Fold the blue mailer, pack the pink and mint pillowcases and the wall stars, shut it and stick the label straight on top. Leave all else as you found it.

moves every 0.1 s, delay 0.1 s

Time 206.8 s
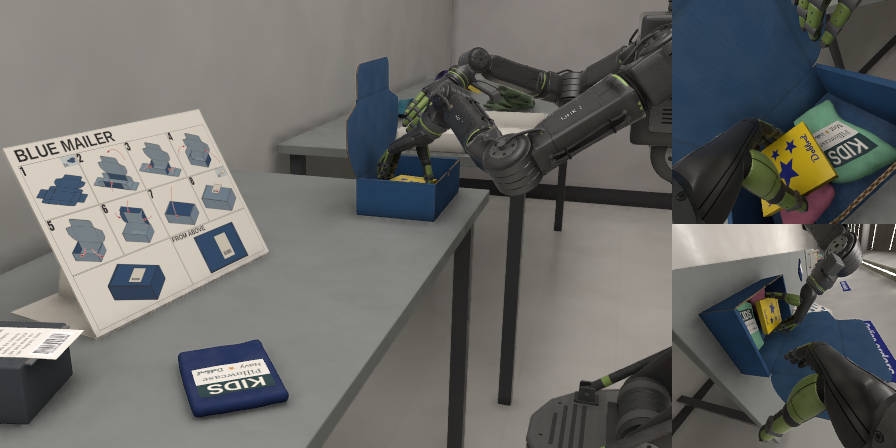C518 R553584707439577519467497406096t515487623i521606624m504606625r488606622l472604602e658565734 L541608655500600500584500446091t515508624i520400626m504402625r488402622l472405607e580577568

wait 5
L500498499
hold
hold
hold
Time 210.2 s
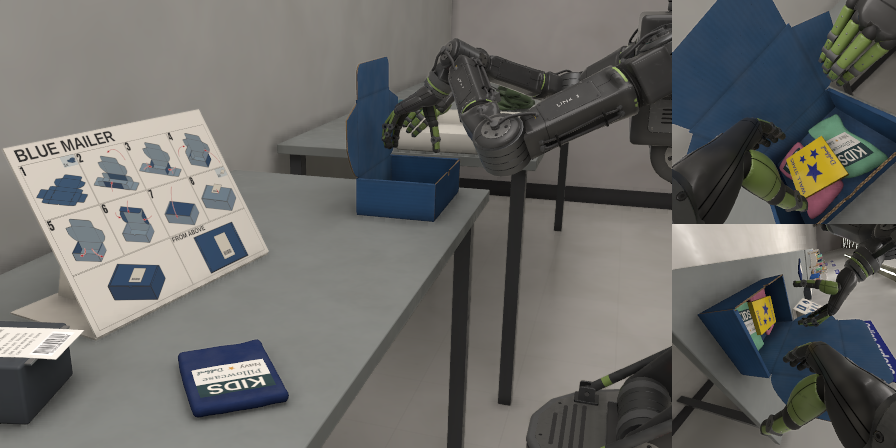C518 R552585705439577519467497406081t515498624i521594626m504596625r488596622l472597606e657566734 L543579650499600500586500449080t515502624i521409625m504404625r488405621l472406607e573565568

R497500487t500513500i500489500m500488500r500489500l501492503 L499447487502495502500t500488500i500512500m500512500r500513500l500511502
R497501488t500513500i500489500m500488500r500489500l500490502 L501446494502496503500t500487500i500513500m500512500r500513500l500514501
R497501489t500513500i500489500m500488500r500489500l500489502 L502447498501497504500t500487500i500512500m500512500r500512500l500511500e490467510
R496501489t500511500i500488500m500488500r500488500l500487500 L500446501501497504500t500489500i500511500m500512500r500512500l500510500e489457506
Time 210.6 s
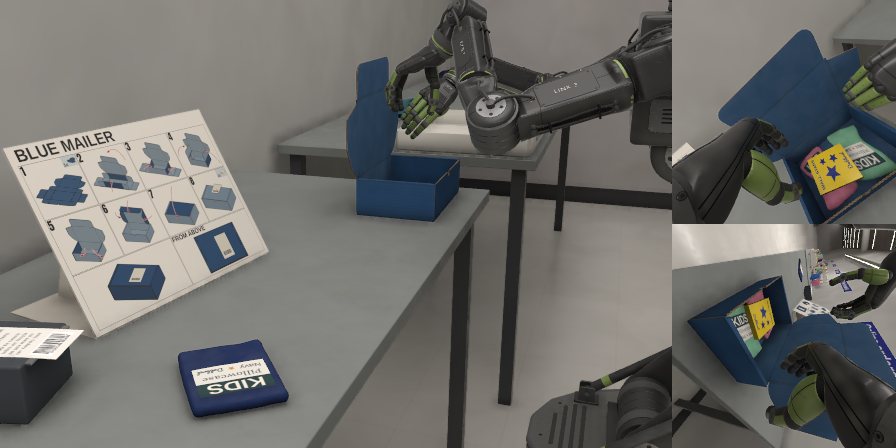C518 R550585700439577519467497406052t515514624i521580626m504581625r488583622l472585609e655567732 L543556646495600502589506454050t515486624i521423625m504418625r488421621l472422610e569554571

R496502488t500510500i500490500m500489500r500488500l500488500 L497446504502496504500t500490500i500505500m500512500r500505500l500504500e490448503
R497504489t500502500i500494500m500495500r500494500l500491500 L493449509502496504500t500498500i500504500m500505500r500505500l500503500e495453511
R498506491t500502500i500497500m500496500r500495499 L487453515502496504500t500497500m500504500e499461519
R499508494t500499500m500499500e497504498 L478466523502496504500t500499500e502470524
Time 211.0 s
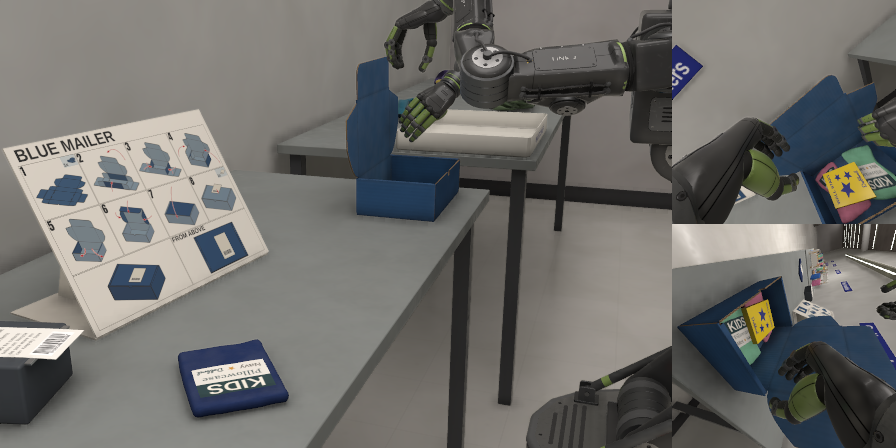C518 R548587696439576519467497406035t515521624i521571626m504572625r488572622l472573609e653568730 L539534651489599505591512459035t515479624i521430625m504428626r488429621l472427610e566533576

R500511496t500506499i500495499m500497499 L469481528502496503500t500491498i500505499m500504499e504472522
R500508499t500502500i500499500m500499500 L462492530502497504500t500497500i500502500m500501500e506480523
R501510499t500506499i500497499m500498499 L461503526502497504500t500500501i500499500e506490524
R501507499t500499500i500502500m500501500 L475506515501498502500t500503501
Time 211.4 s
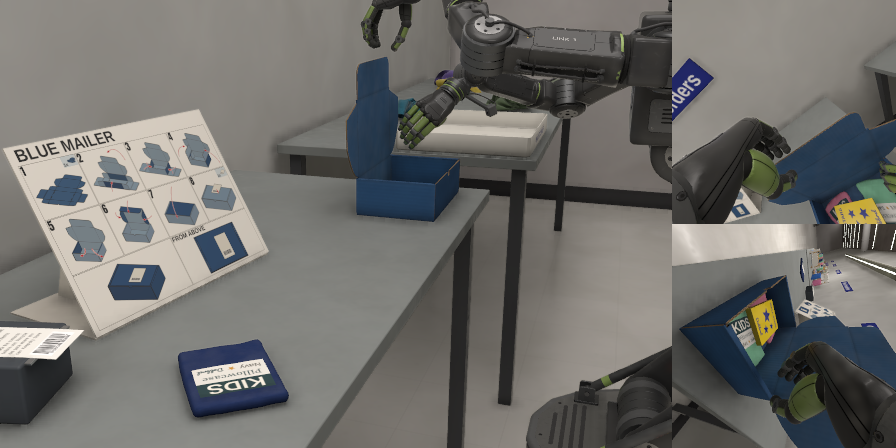C518 R549593695439577519467497406029t515525624i521568625m504569625r488570621l472573609e653570730 L524531664485599505592516465028t515475624i521432625m504431625r488429621l472427610e569525586

L492500504
Rt500498501m500501501
hold
hold
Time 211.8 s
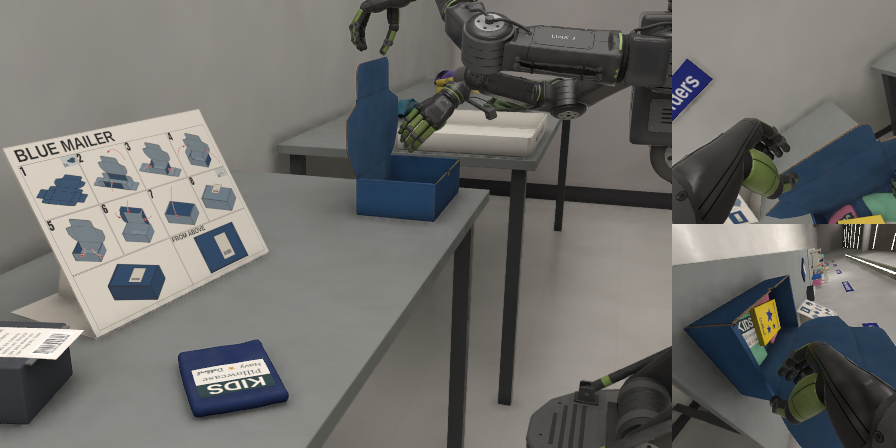C518 R548593695439577519467497406031t515524624i521569625m504570625r488570621l472573609e653570730 L522531665484599506592517465031t515476625i521430625m504431625r488429621l472427610e569524588

hold
L500500500
R501498500
hold
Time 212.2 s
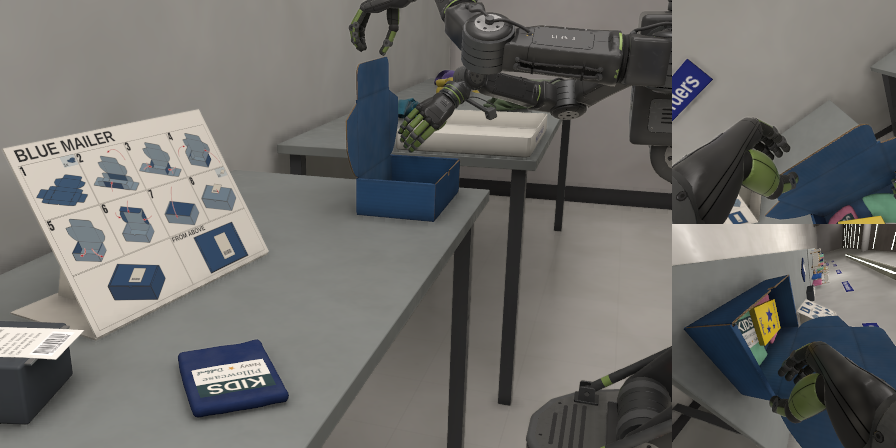C518 R548593695439577519467497406031t515524625i521569625m504570626r488570621l472573609e653570730 L521531665484598506592517465031t515476625i521430625m504431625r488429621l472427610e569524588

hold
hold
R501508498 L501511498
R501518498 L500522499
R500523499 L499527499
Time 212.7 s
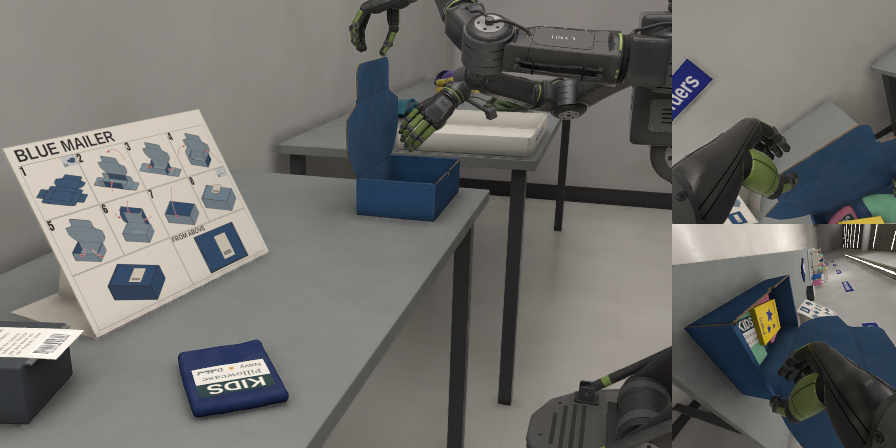C518 R549595695439577519467497406031t515524625i521569625m504570626r488570621l472573609e654571729 L521535665484598506592517465031t515476625i521430625m504431625r488429621l472427610e569528587

R500522499 L500526499
R501522499 L500527499
R502520498 L501525499
R501512498 L501514499
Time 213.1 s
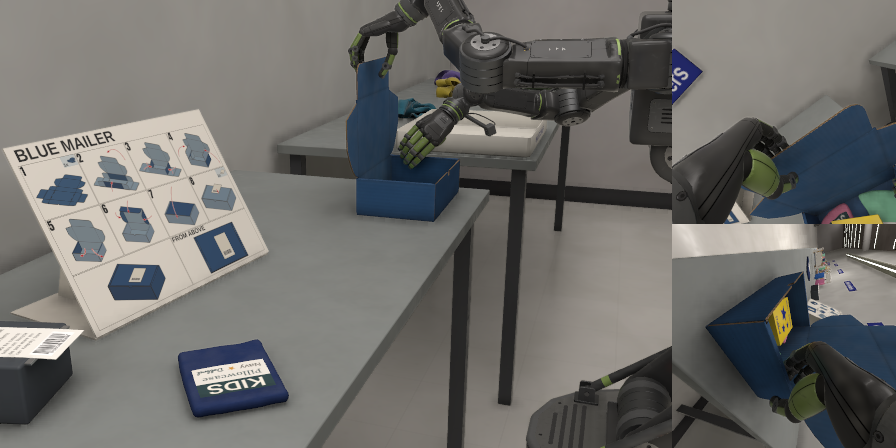C518 R549605695439577519467497406031t515524625i521569625m504570626r488570621l472573609e656575728 L521547666484598506592517465031t515476625i521430625m504431625r488429621l472427610e568536585

hold
L501499499
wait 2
R501499499
L500499498
L500498498
L501498498
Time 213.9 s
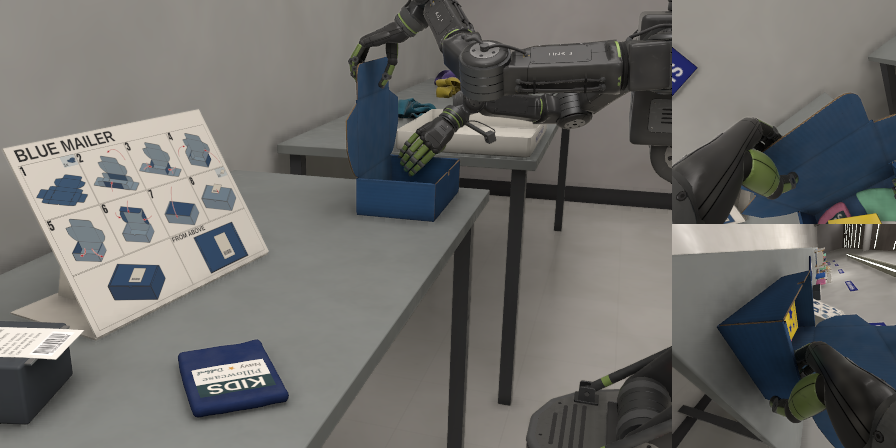C518 R549608695439577519467497406031t515524625i521569625m504570626r488570621l472573609e656575727 L521549666484598506592517465031t515476625i521430625m504431625r488429621l472427610e568536585

hold
hold
hold
Rt500506500i500496501m500494500r500496500l500495500 Lt500494500i500505500m500505500r500505500l500504500
hold
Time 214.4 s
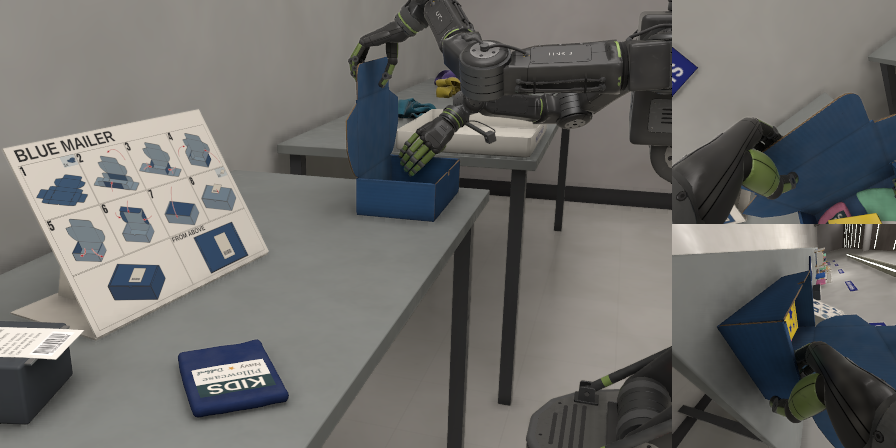C518 R549608695439577519467497406029t515525625i521569625m504569626r488570621l472572610e656575727 L521549666484598506592517465029t515475625i521431625m504431626r488430621l472428610e568536585

Rt500506500i500495500m500494500r500496500l500495500 Li500505500m500506500r500505500l500505500
Rt500505500i500493500m500494500r500496500l500494500 Lt500495500i500505500m500506500r500505500l500505500
Rt500505500i500493500m500494500r500496500l500494500 Lt500496500i500505500m500506500r500505500l500506500
Rt500505500i500494500m500494500r500496500l500494500 Lt500496500i500505500m500506500r500505500l500506500
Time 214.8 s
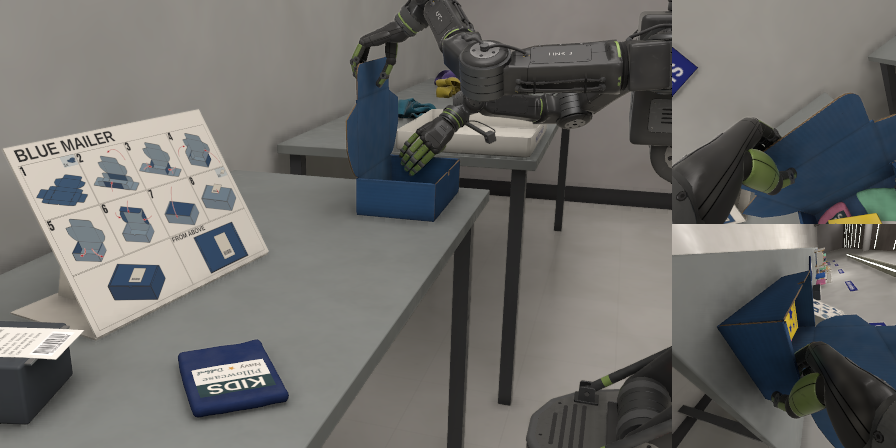C518 R549608695439577519467497406014t515532625i521561626m504561626r488564621l472564610e656575727 L521549666484598506592517465014t515469625i521438625m504439626r488437621l472435610e568536585

Rt500505499i500493499m500494499r500496500l500494500 Lt500495500i500505500m500506500r500505500l500506500
Rt500505500i500498499m500499499r500496500l500494500 Lt500495500i500505500m500506500r500505500l500506500
Rt500505500m500501499r500496500l500494500 Lt500495500i500505500m500506500r500505500l501506500
Rt501510497i500493498m500496499r500491500l500495500 Lt500495500i500505500m500505500r500505500l501507500
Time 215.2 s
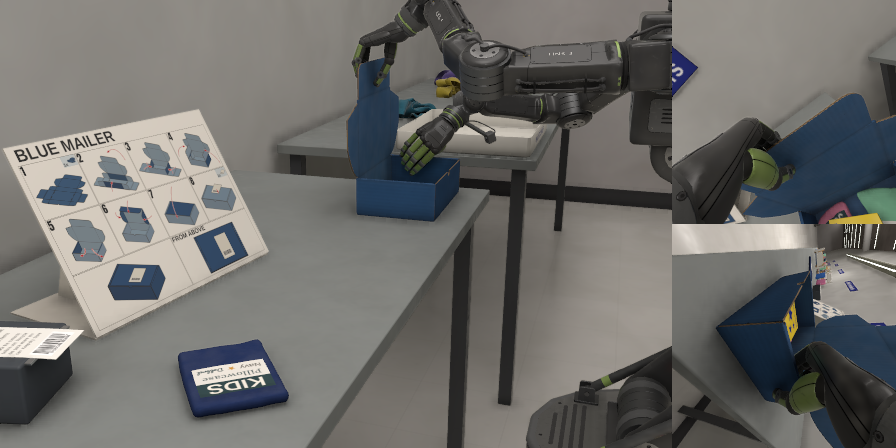C518 R549608695439577519467497406008t515536625i521559626m504559626r488559621l472557610e656576727 L521549665484598506592517465003t515463625i521444626m504446626r488444622l472442610e568536585

Rt502520491i499486495m500491497 Lt500495500i500506500m500501500r500505500
Rt503529485i499481492m500488495r500496498l501497499 Lt501489496i499505498m500504498r500507500l500506499
Ri499483493m500491496r501494497 Lt502478490i499510495m501507496l500503499
Rm501491496l501497499 Lt504469483i499513492m501509494r501505498l501503499
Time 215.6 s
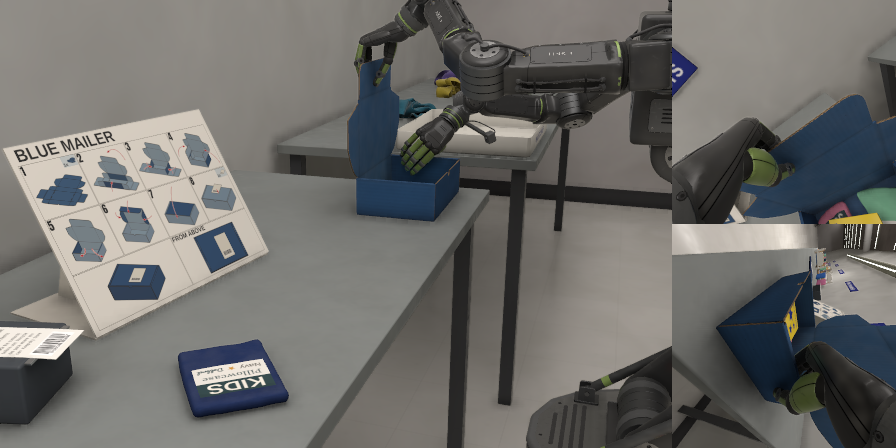C518 R549608695439576519467497406004t515537624i521556625m504556625r488557622l472554609e656576727 L521549666484599506592517465000t515462625i521449625m504448626r487448623l472447610e568536585

Rr500496498l501498499 Lt504469484m501508495r501506497
Lt504469485i499513494m500509496
Rt503529486 Lr501505498
Lt503469485i497512495
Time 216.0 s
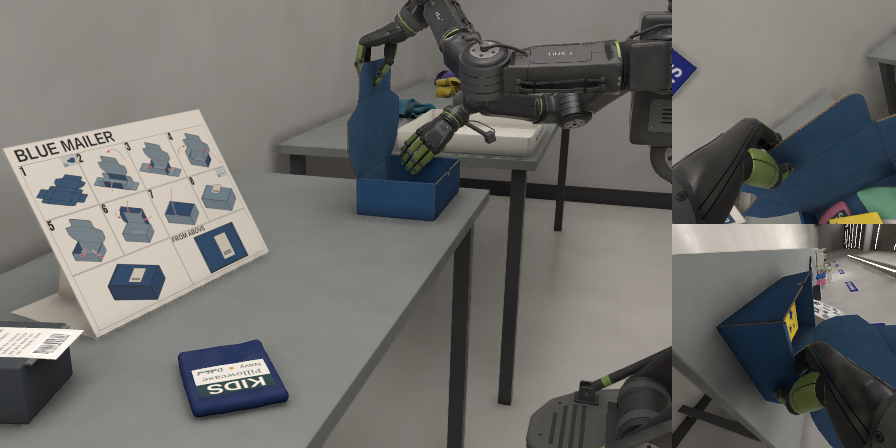C518 R549608695439577519467497406004t515537624i521556625m505556625r487557621l472553609e656575727 L521549665484599506592517465000t516462624i524449624m503449625r487449622l473447610e568536585

hold
L502499498502499504500
L503500497505499511500
L505501496506499516500
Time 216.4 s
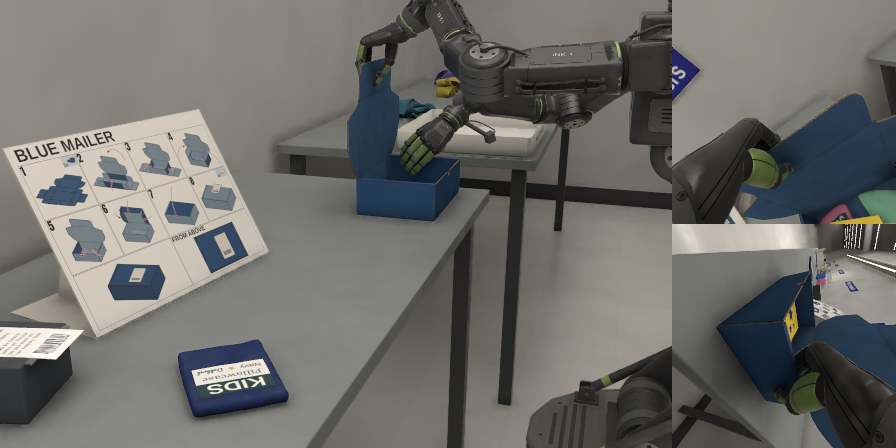C518 R549608695439577519467497406004t515537624i521556625m505557625r487557621l472553609e656575727 L521549666477597509590525465000t515461624i521449625m503449626r487448622l472447610e568538582

L505502496507499518500e498514481
L505503496507499517500e499513483
L504504497507499517500
L503505497507499517500r501506497l502505498
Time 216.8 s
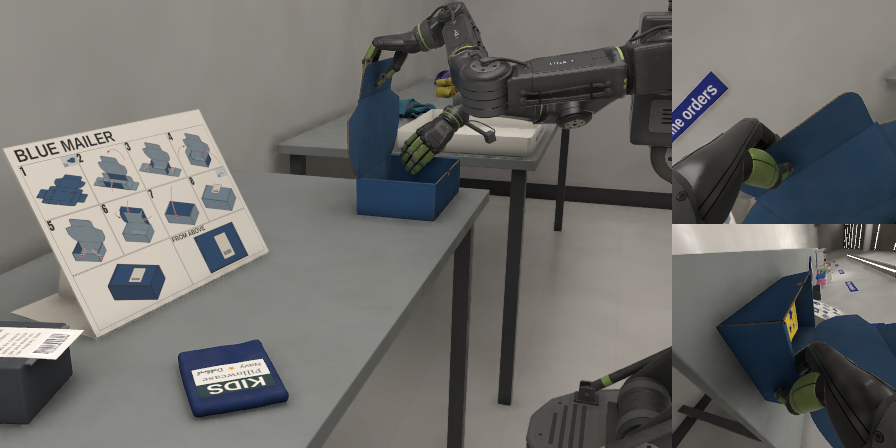C518 R549608695439577519467497406004t515537624i521556625m505557625r487557621l472553609e656575727 L522549665453586518580551469000t515461624i521449625m503449626r487448622l472445610e567544575

L502506497507499518500
L501507498507499518500
L500508498507499518500
L499509499508498517500
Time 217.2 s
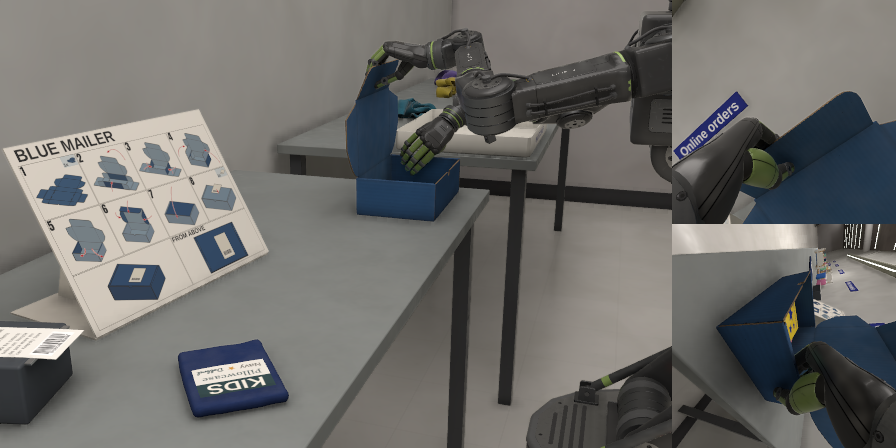C518 R549608695439577519467497406004t515537624i521556625m505557625r487557621l472553609e656575727 L523550665432569526564572474000t515461624i521449625m503449626r487448622l472445610e568552570

L499510499508498517500e505518496
L499511499507499518500
L498511499507499518500
Rr501495498l502499500 L498512499508499517500
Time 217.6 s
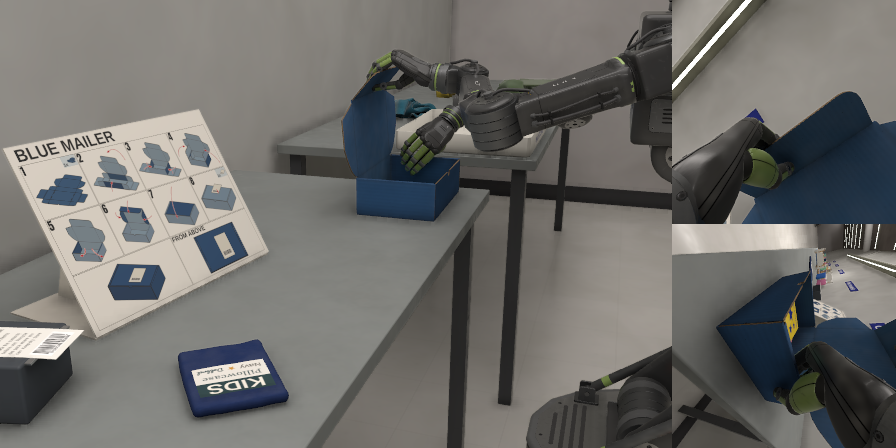C518 R549608695439577519467497406004t515537624i521556625m505556625r487557621l472553609e656576727 L522552665417546532543589482000t515461624i521448625m503449626r487448622l472445610e570559568

L497513500508499517500
L496513500508499517500t503471486r501507496l501505498e506514506
L496513500508499517500
L495513500508499516500
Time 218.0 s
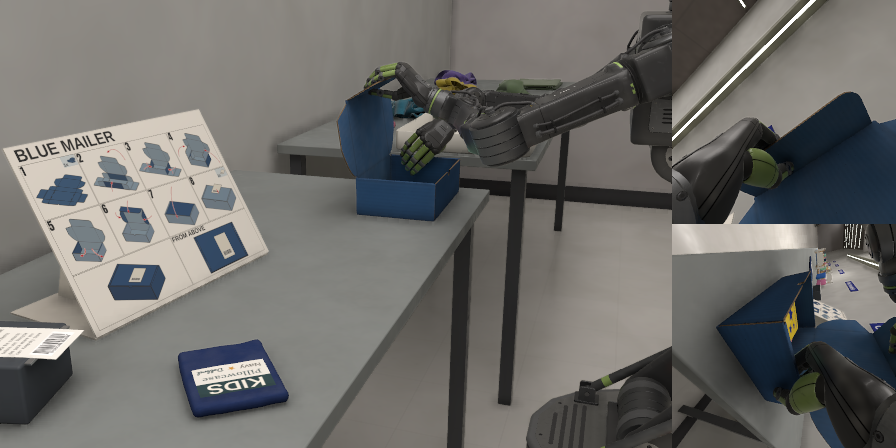C518 R549608695439577519467497406004t515537624i521556625m505556625r487557621l472554609e656576727 L520554666408519535518598492000t515460624i521448625m503448626r487448622l472445610e573565569

L494513501508499516500
L496511500506500513500
hold
Lm502510494l502503499
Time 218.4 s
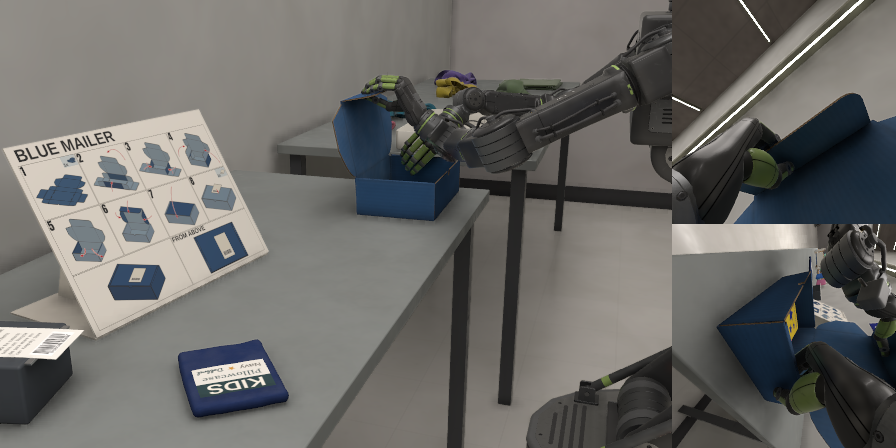C518 R549608695439577519467497406004t515537624i521556625m505556625r487557621l472554609e656576727 L519557666407500536500600499000t515460624i521448625m503448626r487448622l472446609e575568573

L499503499501499500500
hold
hold
L500502499t501486494i500501499m501503497r501503497l502502498
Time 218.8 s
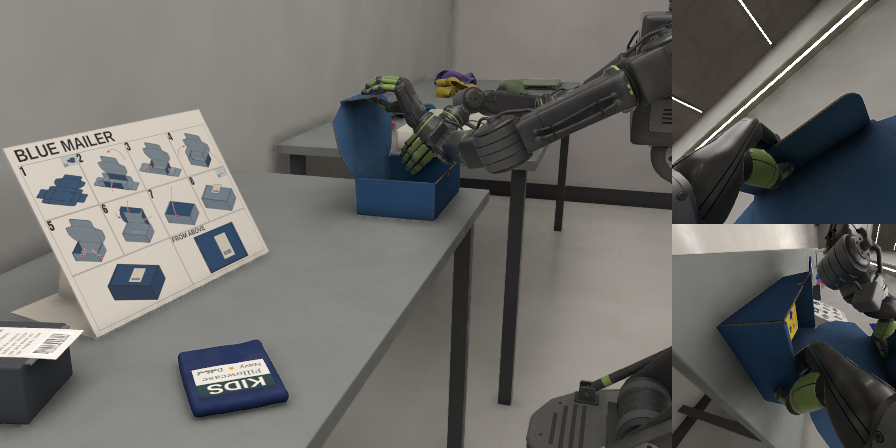C518 R549608695439577519467497406004t515537624i521556625m505556625r487557621l472554609e656576727 L519557666407499536499600499000t515460624i521448625m503448625r487448622l472446609e575568573

Lt499514500i500503498m502509494r502511494l505508496
Lt497523502
Lt495531502r502510495l503507498
Lt494532500i500501500
Lt496524499m500505497r501506497l500502499
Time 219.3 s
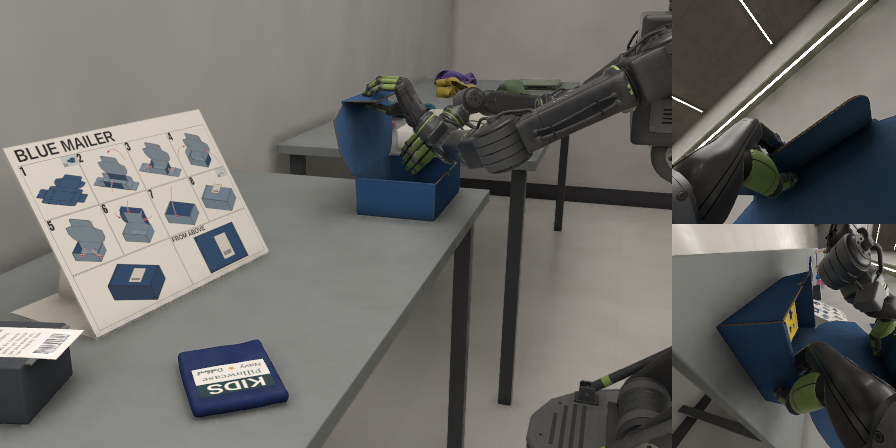C518 R549608695439577519467497406004t515537624i521556625m505556625r487557621l472554609e656576727 L519557666406499535499600500019t511486626i521451623m505453622r488453618l476453606e575568573

Lt497517498m500505496r501506496l501503498
Lt498514497m500506496r501507496l501503498
Lr501507496l501503498
Rr501494497 Lt499506498m500505497r501506496
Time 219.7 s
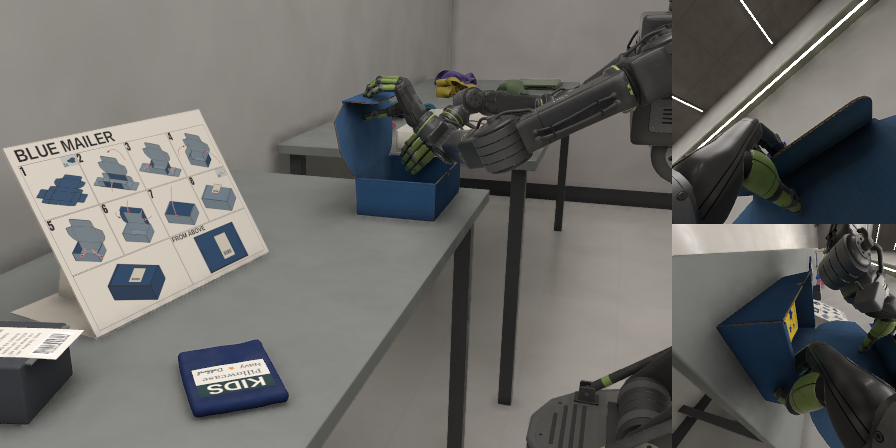C518 R549608695439577519467497406004t515537624i521556625m505556625r487557621l472554609e656576727 L519557666406499535499600500042t507509623i521451623m506454621r489455617l476455605e575568573

Lm499505497r502506496l504504497
Lm499505496r502506496l504504497
Ll503504497
Rt501517494i499491497m500495498r500497499l500499500 L504500499499500497500t508489503i500482502m500490506r497488506l494489506
